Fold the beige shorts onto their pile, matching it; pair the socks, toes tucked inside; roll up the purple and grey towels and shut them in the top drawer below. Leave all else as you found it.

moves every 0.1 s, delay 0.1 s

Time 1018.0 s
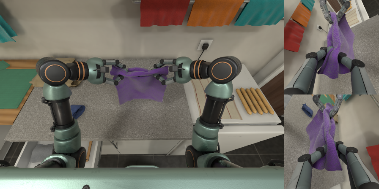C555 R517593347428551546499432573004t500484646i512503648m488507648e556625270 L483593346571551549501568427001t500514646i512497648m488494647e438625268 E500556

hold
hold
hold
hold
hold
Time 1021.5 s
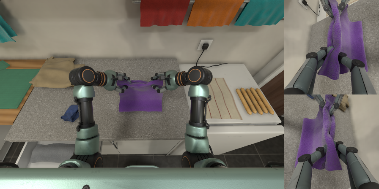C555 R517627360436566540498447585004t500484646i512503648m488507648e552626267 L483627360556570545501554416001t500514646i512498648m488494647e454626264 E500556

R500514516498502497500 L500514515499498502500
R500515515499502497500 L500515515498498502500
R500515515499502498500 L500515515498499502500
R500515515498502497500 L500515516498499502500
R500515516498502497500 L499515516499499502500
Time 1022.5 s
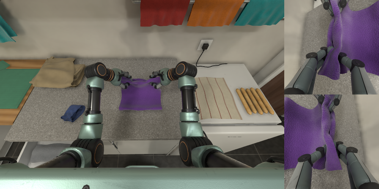C555 R516645379446575539498453588004t500484646i512503648m488507647e550621278 L482645378549576542501548412001t500514646i512498648m488494647e453622276 E500556

R500514516499503496500 L500515516499499501500
R500515515500502496500 L500514516499499501500
R500514516500502497500 L500514516499499502500
R500515516499502498500 L499514516
R501514516 L500514516499499501500
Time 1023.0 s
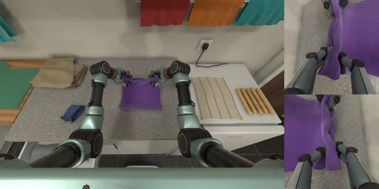C555 R516652387451578539499454589004t500484646i512502648m488507647e550617285 L482652386548578541501546411001t500514646i512498648m488494647e453618283 E500556

R501514516499500499500 L499514516498499501500
R500513515499500499500 L499513515
R500510512499501499500 L499510512499500501500
R501507508 L500507508
R501502503 L500502503
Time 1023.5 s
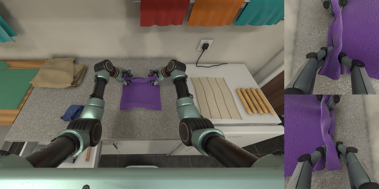C555 R516659394452579538499456590004t500484646i512502647m488507647e551612292 L482659393547579539501544410001t500514646i512498647m488494647e451613290 E500556

hold
hold
hold
hold
R500497501497500500500i500490495m500490495 L499498500498499500500t500488495i500509495m500509496
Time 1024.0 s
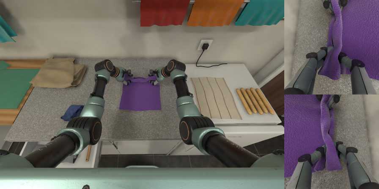C555 R516659394452579538499456590004t500484646i512502647m488507647e551612292 L482659394546579539501544410001t500514646i512498647m488494647e451612291 E500556

R501494502495500500500t500504497i500502498m500501498 L500495502495499500500t500498498i500497499m500498499
R501490502493500500500t500486500i500524501m500522501 L500490502493500500500t500517501i500477501m500478501
R501488500492500499500t500473499i500537500m500535500 L500486501492501500500t500530500i500463500m500469500
R500484499493500499500t500472499i500532500 L499483499493500500500t500529500i500469500
R499482497496500500500t500483499i500523498m500520498 L500482497495500500500i500476498m500479498
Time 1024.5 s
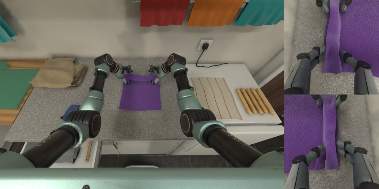C555 R517655395453583529499467594055t500461646i512533648m488535648e551606298 L482655395546583530501533406053t500538646i512469648m488468648e451607297 E500556

R500482495497500500500 L500483495497500500500t500507499
R501484494497500500500 L500483494498500500500i500493499m500493499
R501485493497500501500i500502500 L499485492497500500500
R501487490497499501500 L499487490497501499500
R502490487497499501500 L499490488497501498500
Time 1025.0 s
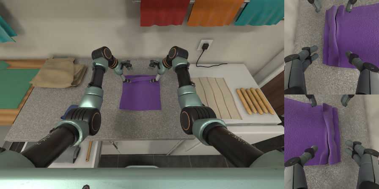C555 R517647392452584524499472596072t500455645i512544647m488544646e551606299 L482647392547585526501528404072t500545645i512456646m488457646e451607297 E500556

R501492485497500501500 L499493486497500498500
R501494484497500502500 L499494484497500499500
R501495484 L499495483497500499500
R502496484498499501500 L500496483498501499500
R501496483497499501500 L500496483498501499500
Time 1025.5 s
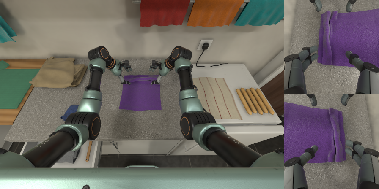C555 R518645385450584520499476597072t500455645i512544647m488544646e552610294 L481645384549584522502524403072t500545645i512456646m488456646e450611293 E500556

R500496484 L499496484498500499500
R500497484498500501500 L499497484498500499500
R501497483498500501500 L499498483498501499500
R501498483498500501500 L500498483498501499500
R501499483498500501500 L500498484498500499500
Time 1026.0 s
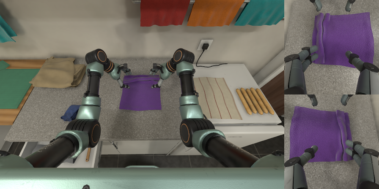C555 R518643377449584517499479598072t500455645i512544647m488544646e552614289 L481644376551584518501521402072t500545645i512456646m488456646e450615288 E500556

R501500484497499501500 L500499484497500499500
R501501484497499501500 L499501483497500499500
R501502484498500501500 L499503484498500499500
R501504484498500502500 L499504484498500498500
R501505484 L499505484
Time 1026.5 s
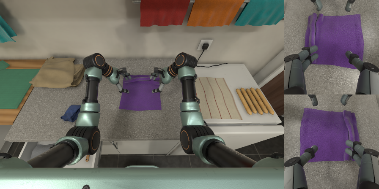C555 R519645369447584513499483599072t500455645i512544647m488544646e552618284 L481645368553584515502516401072t500545645i512456646m488456646e450618283 E500556

R501506485498500501500 L499506485498501499500
R500507485498500501500 L500507485498501499500
R500507486498499501500 L500507486
R501508486 L499508487499500499500
R501508487499500501500 L499509487498500499500
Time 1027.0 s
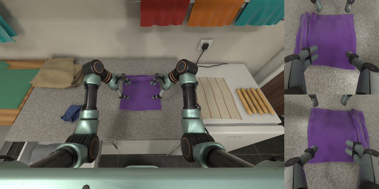C555 R519649362446583510498486599072t500455645i512544647m488544646e552621278 L481649361554583512502514401072t500545645i512456646m488456646e449622277 E500556

R501509487498500501500 L500509487498500499500
R500509487498500501500 L500509487498500499500
R500509487 L500508488
R500507490499500501500 L500507490499500499500
R501504493 L500504492
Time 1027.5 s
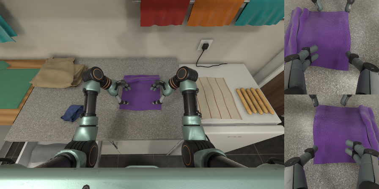C555 R519654356444582508499489599072t500455645i512544647m488544646e553623273 L480654355556582510502511401072t500545645i512456646m488456646e449624272 E500556

R501502496 L500502495
hold
hold
hold
R499501497t500496500i500504500m500504500 L500501498t500503500i500496500m500496500
R499503496499500500500 L501503496499500500500
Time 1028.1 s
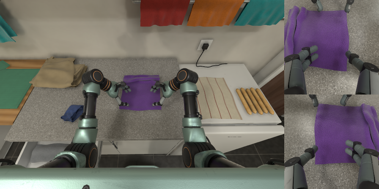C555 R519655355444582508499489599073t500454645i512544647m488545646e553624272 L480655354556582510502511401073t500546645i512456646m488456647e448624271 E500556

R498505494499500499500m500503500 L502505493499500501500t500503500
R498506493499500499500 L503507492499500501500
R497508492499500499500 L503508492499500501500
R498508492 L502509493
R498510493499500500500 L502509494499500501500
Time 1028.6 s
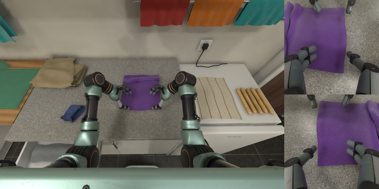C555 R518659352445583506499491600079t500451645i512547647m488547646e552625269 L482659351555583508502509400079t500549645i512453646m488453647e450625268 E500556

R499510495499500500500 L501510495
R500510498 L501510497499500500500
R500510498 L500511498
R500508498500500499500 L500508498
R500505498 L500505498
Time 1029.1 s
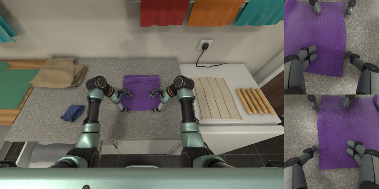C555 R518664350445584505498492600079t500451645i512547647m488547646e552625268 L482664350554584507502507400079t500549645i512453646m488453646e450626267 E500556

hold
L500501499
hold
hold
R500501501t500506500i500495500m500494500 L500501500500500501500t500494500i500505500m500506500
R500501502 L500501502
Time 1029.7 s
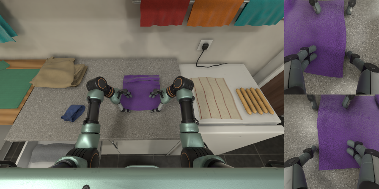C555 R518664351446584506498492600079t500451645i512547647m488548646e551625269 L482665350554584507502508400079t500549645i512453646m488452646e450626267 E500556

R500501503i500495500 L500501503i500505500
R500501503t500505500i500495500m500494500 L500501503500500501500t500495500i500505500m500506500
R500501503i500495500m500494501 L500501503501500501500t500495500i500505500m500505500
R500501502501500499500t500505500i500495500m500494501 L500501502501500501500i500505500m500505500
R500501502t500505500i500495500m500495501 L500501502501500501500t500495500i500505500m500505500
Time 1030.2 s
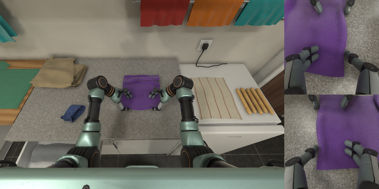C555 R518664353446584506498492600065t500458645i512540647m488541646e551624270 L482665352553584508502509400066t500543645i512461646m488459646e451625268 E500556

R500501502t500505500i500495500m500495500 L500501503t500495500i500505500m500505500
R500502503t500505500i500495500m500495500 L500502504501500501500t500495500i500505500m500505500
R500502503500500500500t500505500i500495500m500495500 L500502503501500502500t500495500i500505500m500505500
R500502502t500505500i500495500m500495500 L500502503t500495500i500505500m500505500
R500502502501500499500t500505500i500495500m500495500 L500502503501500501500i500505500
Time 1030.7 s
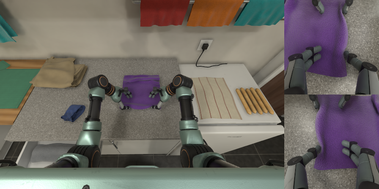C555 R518664354446584507498490600052t500465645i512533647m488535646e551624271 L482664353552585509501509400056t500539645i512468646m488465646e452625270 E500556

R500502503t500505500i500495500m500495500 L500502503502500501500t500495500i500505500m500504500
R500502503t500505500i500495500m500495500 L500502503t500495500i500505500m500504501
R500502503501500500500t500505500i500495500 L500502504502499501500i500505500m500504501
R500502503t500505500i500495500m500496500 L500502504502499502500t500495500i500505500m500504500
R500502503501500500500t500505500i500495500m500496501 L500502503503500502500t500495500i500505500m500505500
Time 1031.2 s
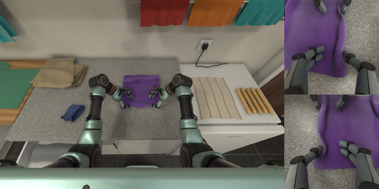C555 R517664356447584509498489599039t500470645i512525647m488529646e551624272 L482664355550586511502512401044t500535645i512476646m488472646e452624270 E500556

R500502504502500500500t500505500i500495500m500496501 L500502503503500501500i500505500m500505500
R500502503502500500500t500505500i500495500m500496501 L500503503503500501500t500495500i500505500
R500502503502500500500t500505500i500495500m500496500 L499503503503500501500t500495500i500505500m500505500
R500502503503500500500t500505500i500495500m500495500 L499503503504500501500i500505500m500505500
R500502503503499500500t500505500i500495500m500495500 L500503504504499501500t500495500i500505500m500505500
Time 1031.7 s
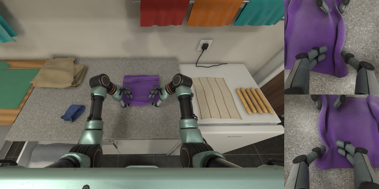C555 R517664358446584511498485599026t500477645i512518647m488522646e551624272 L482664357549586514501515401035t500532645i512482646m488478646e453624270 E500556

R500502503504499500500t500505500i500495500m500496500 L500504504505499501500t500495500i500505500m500505500
R500502503504500500500t500505500i500495500m500496500 L500504503506500501500i500505500m500505500
R500502503504500500500t500505500i500495500m500496500 L499504503505500500500t500496500i500505500m500505500
R500502503504500500500t500505500i500495500m500496501 L499504504504500500500t500496500i500505500m500505500
R500502503t500505500i500494499m500496500 L500504504t500496500i500505500m500505500
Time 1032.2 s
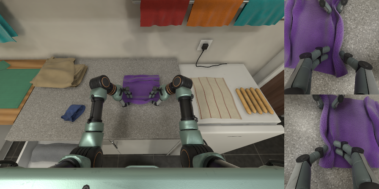C555 R517664360446583516497479598013t500484645i512511647m488516646e551624271 L482664359549585520502522402023t500527645i512489647m488485647e453625269 E500556

R500502502t500505500i500494499m500496500 L500504503502500501500t500496501i500505500m500505500
Rt500505500i500494500m500495500 Li500505500m500505500
Rt500506500 Lt500496501i500505500m500505500
Rt500501499i500493499m500495500 Lt500496500i500505500m500506500
R500502500i500492499m500494500 Lt500495500i500504500m500507499
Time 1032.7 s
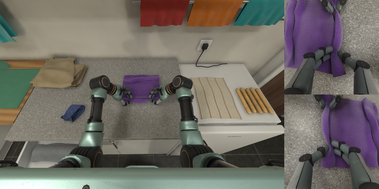C555 R517664360446582518497477597007t500487647i512508648m488513647e551624271 L482664360548585521501524403013t500522646i512496647m488489647e453625269 E500556

Rt500504498i500496498m500499499 Lt500495500m500503499
Rt500512496i500493496m500495497 L500503499t500495500
Rt500518493i500489494m500491496 Lt500495500
Rt500520491i500485493m500487495 Lt500494500
Lt500495498i500505498m500507497
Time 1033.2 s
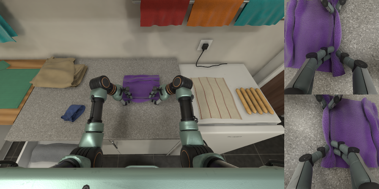C555 R517664360446582518497477597004t500488646i512506648m488511646e551624271 L482664359548585522501524403007t500518646i512499647m488489648e454625268 E500556

Lt500489495i500509495m500512495
R500501499 L500502500t500483492i500513493m500517493
R500497499 L499497499
R500491499 L499491498500500500500i500512494
R501484498501500501500 L499485498502500499500
R501478498503500502500t500514494i500489495m500492497 L500479498504500498500
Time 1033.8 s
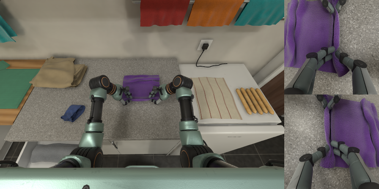C555 R517661359446582518498477597004t500488646i512506648m488510646e551624269 L482661359548585522502525403001t500516645i512500646m488496646e454625267 E500556

R501476497505499503500t500510496i500492496m500495498 L500476498505501498500t500489496i500509496m500506497
R501475497505499503500 L500475497505501498500t500493498i500506498m500503499
R501476498505499502500 L500476498505501497500
R500477498505500502500 L500477498504501497500i500506497
R500477498505500502500 L499477498504501498500
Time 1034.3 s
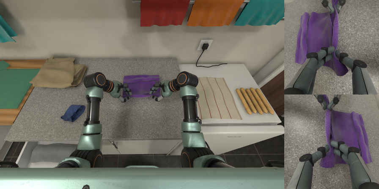C555 R518650359442578524498469595004t500488646i512506647m488511646e552625268 L482650358552581528502532405002t500517645i512500647m488495646e453626265 E500556

R500477497505499502500 L499476498505501498500
R500476497505499502500 L500476496505501498500
R500476496506499502500m500494498 L500477495505501498500
R500477495506499502500 L500477495505501498500
R500477495505499502500 L500477495505501498500
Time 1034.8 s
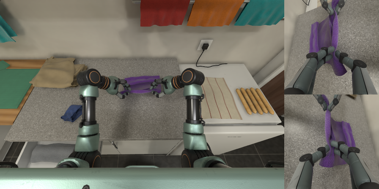C555 R518638358439573531498460592004t500488646i512506647m488512647e552626266 L482638357555576534501540408002t500516645i512500647m488495646e452626264 E500556

R500477495505499502500 L500478495505501498500
R500476495505499502500 L500478495505501498500
R501478494505500501500 L500477495505501498500
R501477494505500501500 L500476494505501498500
R500477494505499502500 L500476494505501498500
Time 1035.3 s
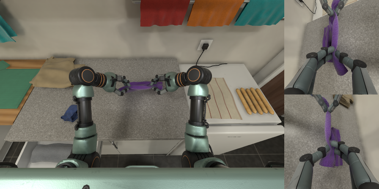C555 R518626356437569537498452588004t500488646i512506647m488512647e552626265 L482626355558571540501548412002t500516645i512500647m488495646e451626264 E500556

R500476494505499502500 L500477494505501498500
R500477494504499501500 L500478494505502498500
R500477494504499501500 L500477494505502497500
R500477494505499501500 L499477494504502497500
R500477493505499501500 L500477494504502498500
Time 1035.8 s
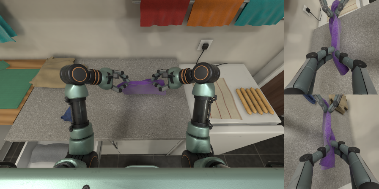C555 R518615353435564541498445583004t500488646i512506647m488512647e552626267 L482615353562565544501556417002t500516645i512500647m488495646e448626265 E500556

R500477493505499502500 L500477493504502498500m500505498
R500477494505499502500 L500477493505502497500
R501478494504499502500 L500478493505502497500
R500477493504498502500 L500477494505502497500
R500478494504498502500 L500477494504502498500
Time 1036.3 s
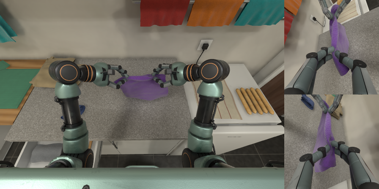C555 R518603351432559545499438579004t500488646i512506647m488512647e554625269 L482603350566558547501562422002t500516645i512500647m488495646e444626267 E500556

R500476495505498503500 L500477494504502498500
R501477495504498503500 L500477495504502497500
R501477494504498503500 L500477495504502497500
R500477495503497503500 L500477495503503497500
R500477495504497503500 L500477495503503498500
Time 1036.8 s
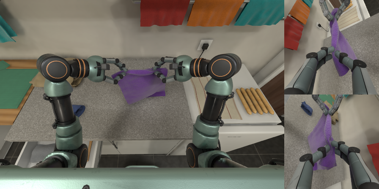C555 R518591348428552546499433574003t500489646i512506647m488512647e559624274 L482591348570552549501567426001t500516645i512500647m488495646e438624272 E500556

R500477495504498503500 L500477495504503498500
R500478495504498503500 L500478495504502497500
R501481496503498502500 L500481496503502497500
R501486497502498501500 L500486497502502498500
R500493498 L500493498
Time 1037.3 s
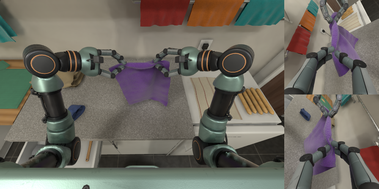C555 R518580347424546546499428570003t500489646i512506647m488512647e564621279 L482580346574546548501571430001t500516645i512500647m488495646e432621277 E500556

hold
hold
hold
hold
hold
